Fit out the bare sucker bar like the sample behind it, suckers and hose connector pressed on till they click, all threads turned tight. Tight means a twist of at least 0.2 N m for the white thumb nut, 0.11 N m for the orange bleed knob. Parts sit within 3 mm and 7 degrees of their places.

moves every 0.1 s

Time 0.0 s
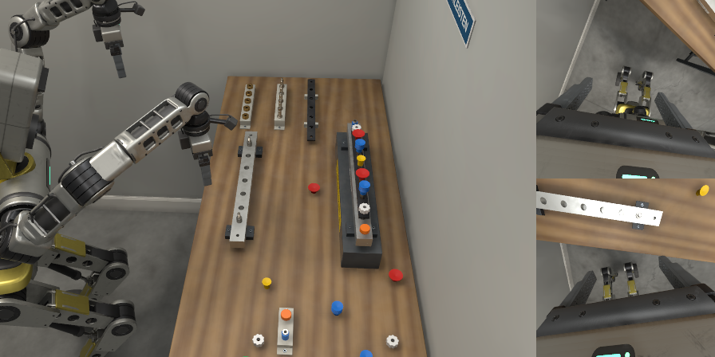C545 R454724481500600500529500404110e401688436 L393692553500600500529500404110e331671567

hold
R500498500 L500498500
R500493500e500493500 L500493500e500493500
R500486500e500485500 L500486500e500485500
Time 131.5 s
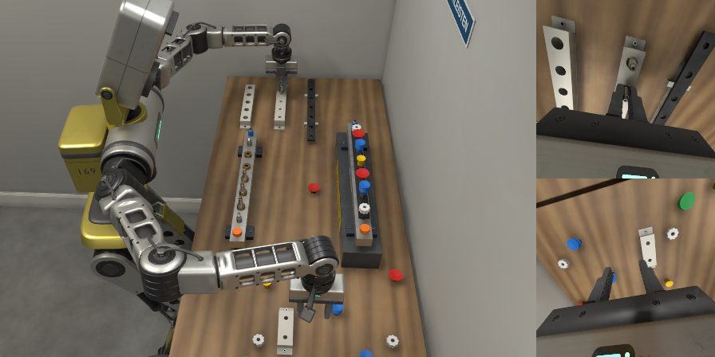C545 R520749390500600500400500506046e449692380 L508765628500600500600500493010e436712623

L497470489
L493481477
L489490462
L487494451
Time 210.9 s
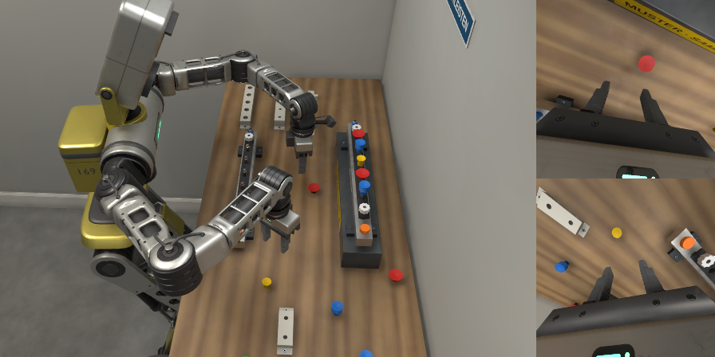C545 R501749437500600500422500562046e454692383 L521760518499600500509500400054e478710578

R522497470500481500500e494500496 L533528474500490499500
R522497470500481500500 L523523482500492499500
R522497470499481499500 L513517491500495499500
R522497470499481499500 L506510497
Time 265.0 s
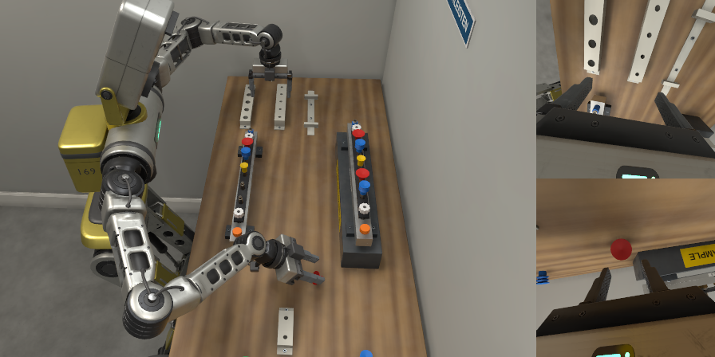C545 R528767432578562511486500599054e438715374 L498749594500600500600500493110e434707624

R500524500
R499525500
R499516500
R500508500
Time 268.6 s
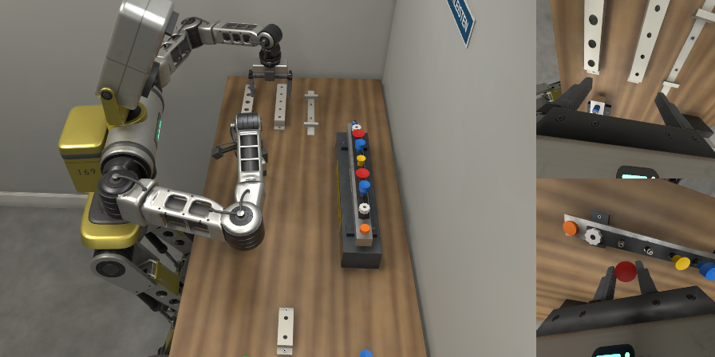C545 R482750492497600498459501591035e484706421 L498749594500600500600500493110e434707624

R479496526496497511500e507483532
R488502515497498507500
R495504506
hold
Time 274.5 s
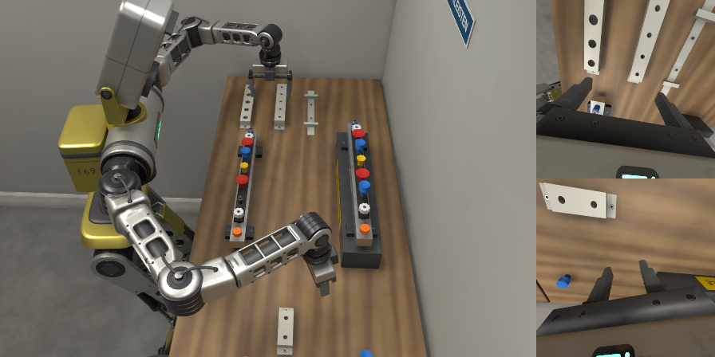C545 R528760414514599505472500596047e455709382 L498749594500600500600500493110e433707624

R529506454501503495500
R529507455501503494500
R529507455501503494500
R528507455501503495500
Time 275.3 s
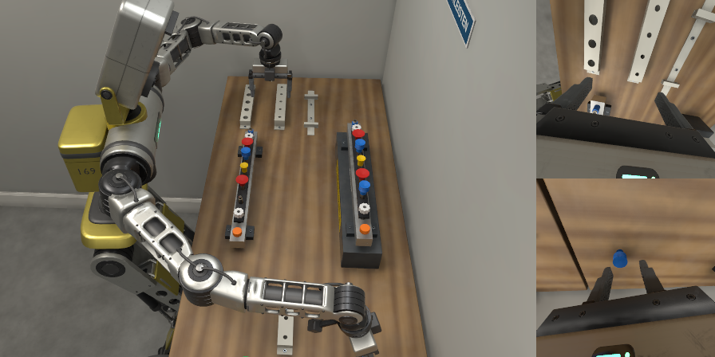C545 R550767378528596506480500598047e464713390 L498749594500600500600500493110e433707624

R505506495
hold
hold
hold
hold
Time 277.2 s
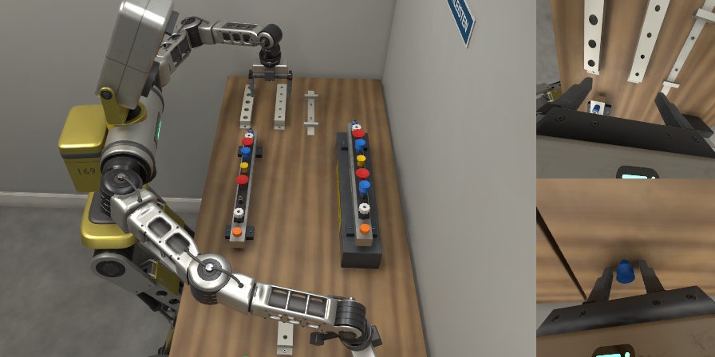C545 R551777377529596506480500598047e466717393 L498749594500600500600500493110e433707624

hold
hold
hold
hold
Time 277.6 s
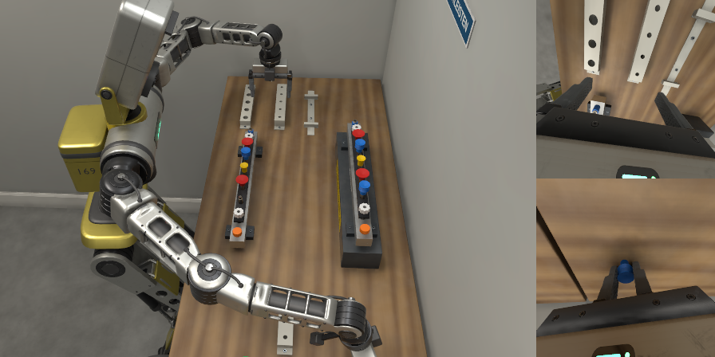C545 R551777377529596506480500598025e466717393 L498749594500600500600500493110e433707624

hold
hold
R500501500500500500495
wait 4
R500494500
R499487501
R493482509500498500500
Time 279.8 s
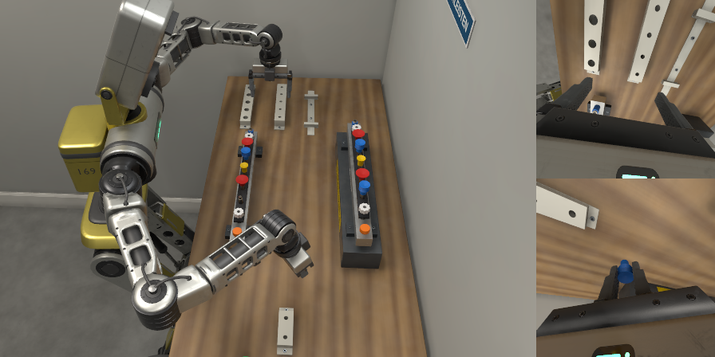C545 R513760430525595516445500583024e443710375 L498749594500600500600500493110e434707624

R467490548500490501500e510496505
R467490548500490500500e514498507
R466491547501490500500e517499510
R466490547501490501500e522498513
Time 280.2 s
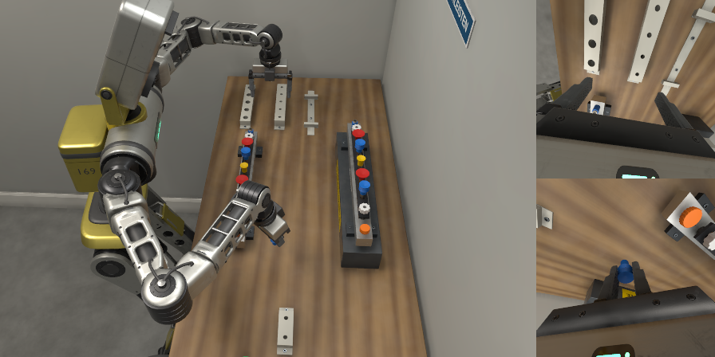C545 R499756450523595519433501575024e449709378 L498749594500600500600500493110e434707624

R466490547500490501500e527496516
R466491547500490500500
R467491546500490500500
R468492545500490501500
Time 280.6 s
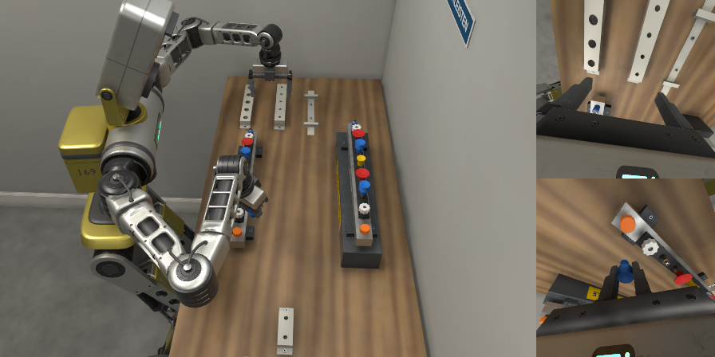C545 R484751470519596522423501564024e462707387 L498749594500600500600500493110e434707624

R470495541501491501500
R478500530501493500500
R487504518501496500500
R494504508500498500500
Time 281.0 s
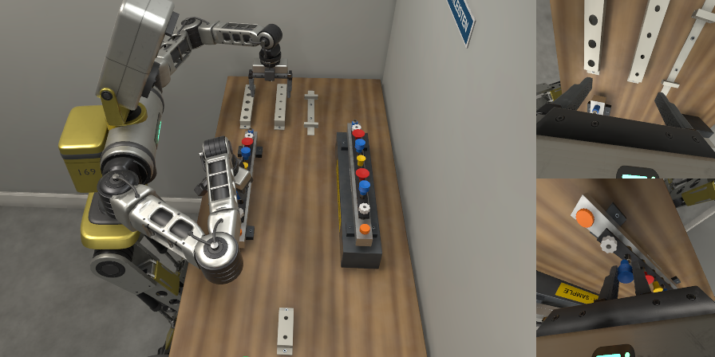C545 R475751483516596524417500556024e472707398 L498749594500600500600500493110e434707624

hold
hold
hold
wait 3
R504502506500500500490
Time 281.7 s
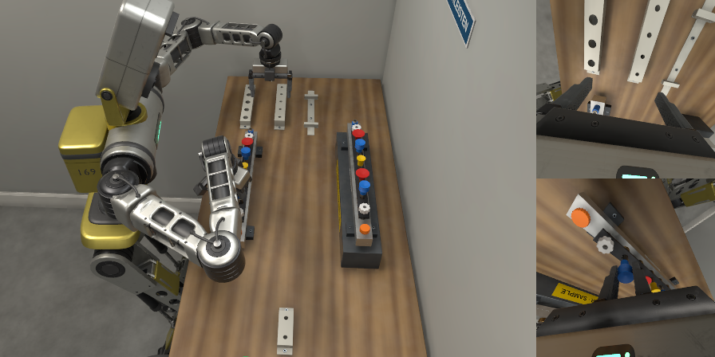C545 R475751484516596524417500555024e473707399 L498749594500600500600500493110e434707624

R508504511
R506504509
R502504503
R500507500
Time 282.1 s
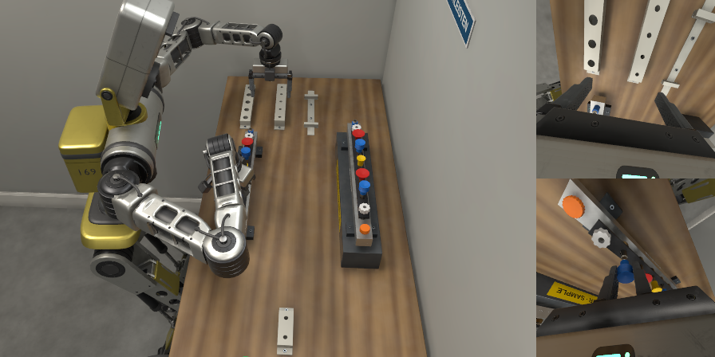C545 R477753487516596524417500555025e475708402 L498749594500600500600500493110e434707624

R500510499
R500507500
hold
hold
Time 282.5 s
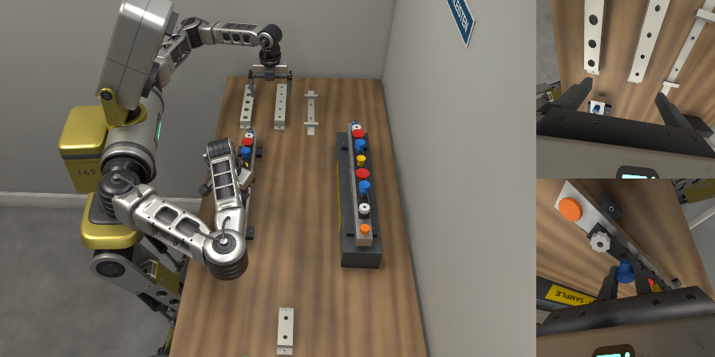C545 R477755487516596525417500555026e475709402 L498749594500600500600500493110e434707624

hold
R500507499
R500512499
R500515499
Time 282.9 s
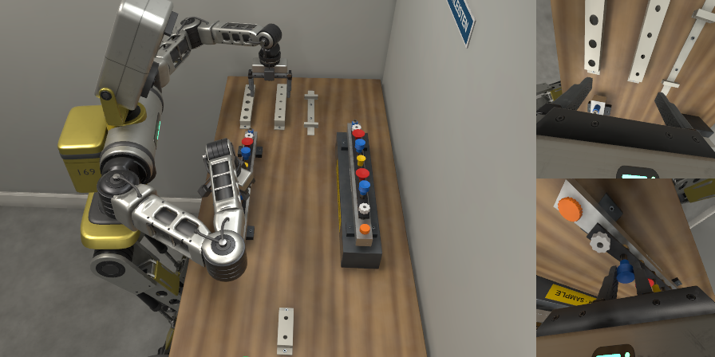C545 R477756487517595525417500555026e474710402 L497749594500600500600500493110e434707624

R500518500
hold
R500517499
R500510499
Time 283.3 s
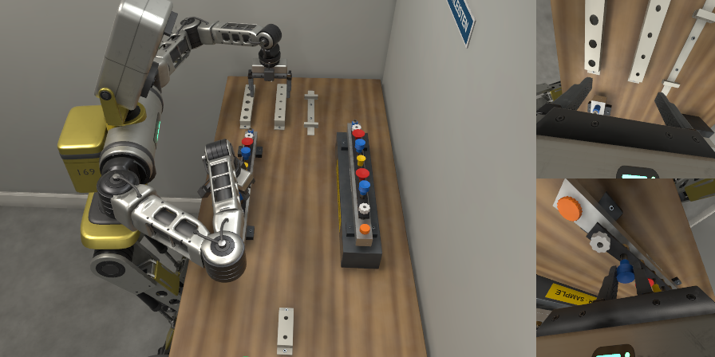C545 R477756487518595526417501555026e474710401 L497749594500600500600500493110e434707624

R500502499
R500499500
R500498500
hold
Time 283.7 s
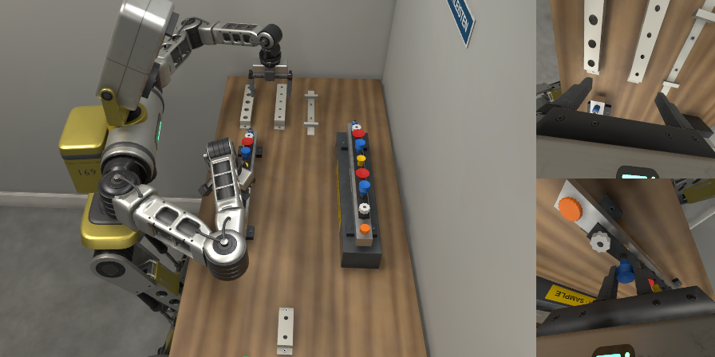C545 R477756487516596524417500555026e475710402 L498749594500600500600500493110e434707624

hold
R500498500500500500513
hold
hold
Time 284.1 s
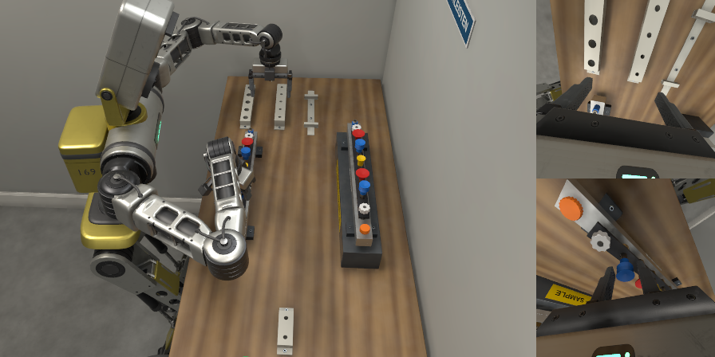C545 R477755487516596524417500555039e475709402 L498749594500600500600500493110e434707624

hold
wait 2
R500487500e500489499 Le501500500
R500474500500500500540
R500466500500500500540
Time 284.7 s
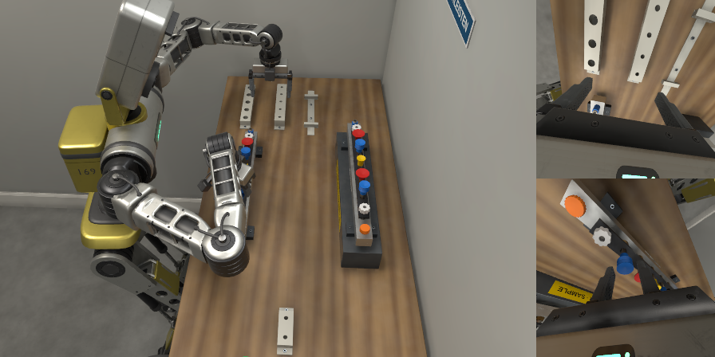C545 R477750487517596524417500555041e475705402 L498749594500600500600500493110e434707624

R500465500500500500540
R500464500500500500538
R500466500
R500476500
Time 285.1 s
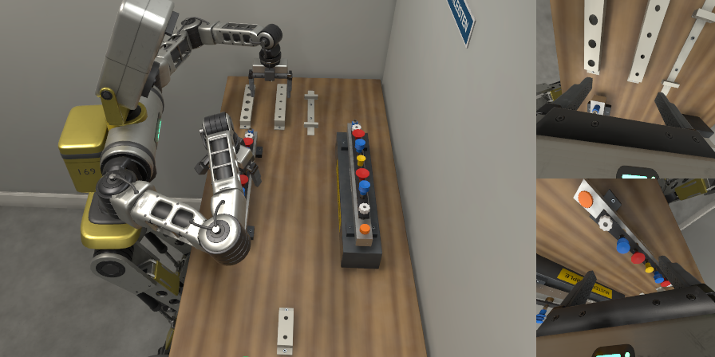C545 R477734487516596525417500555110e475697403 L498749594500600500600500493110e434707624

R500488500
hold
hold
hold
hold
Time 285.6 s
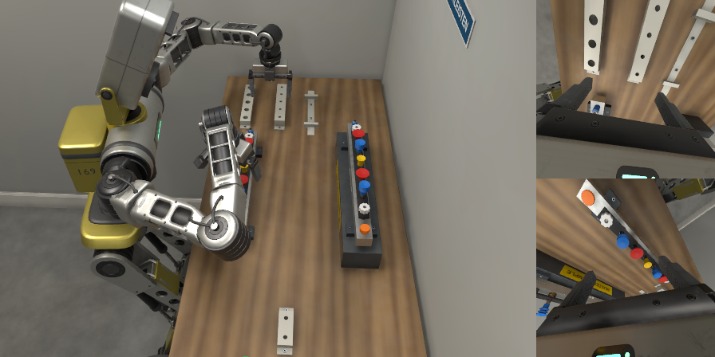C545 R477731487516596524417500555110e475696404 L498749594500600500600500493110e434707624

R505500481
R510500461
R512500452
R512501453
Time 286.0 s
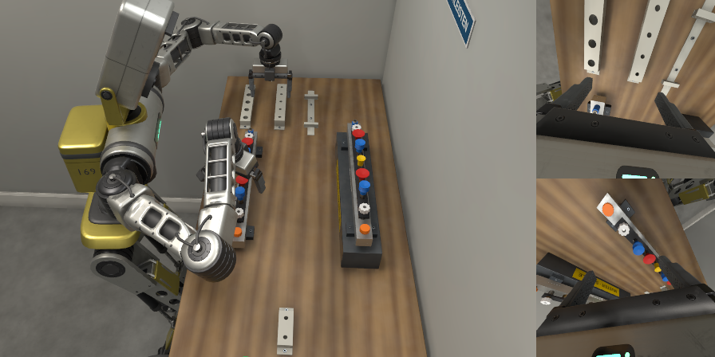C545 R480731474516596525417500555110e466699391 L498749593500600500600500493110e434707624

R513500455
R512500454e460504470
R512500453
R512500454
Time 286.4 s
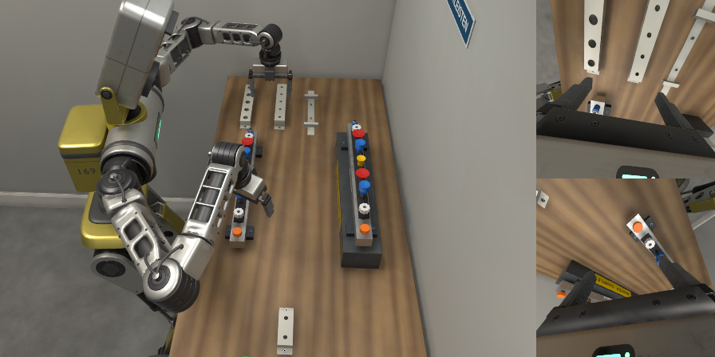C545 R485731454516595525417500555110e448702378 L498749594500600500600500493110e434707624

R513500454
R513500454
R511500456
R510500461
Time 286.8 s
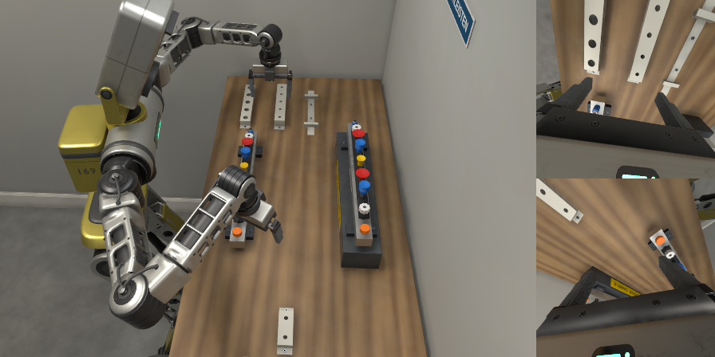C545 R490731435516596525417500555110e435704372 L498749594500600500600500493110e433707624

R509500468
R507500476
R504500487
R501500496
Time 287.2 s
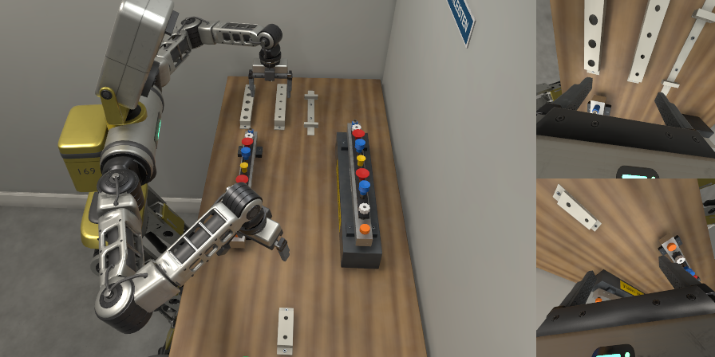C545 R493731424516596525416500555110e430705371 L498749594500600500600500493110e434707624

hold
R500500500
hold
hold
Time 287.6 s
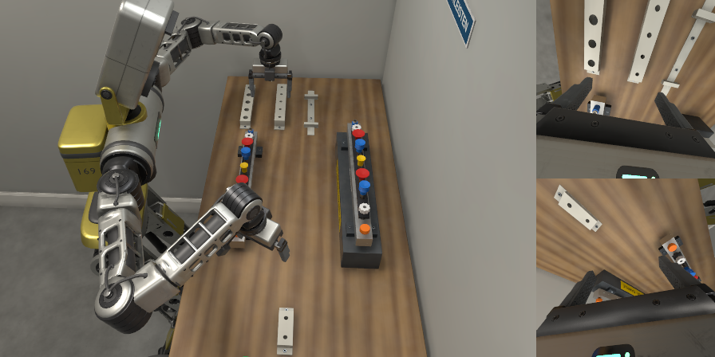C545 R493731424516596524417500555110e430705371 L498749594500600500600500493110e434707624

hold
hold
hold
hold
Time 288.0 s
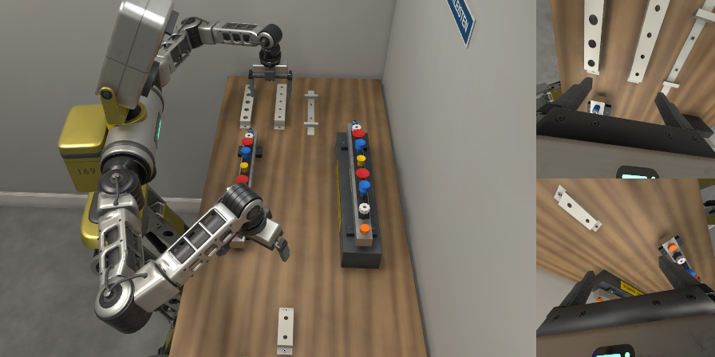C545 R493731424516596524417500555110e430705371 L498749594500600500600500493110e434707624

done
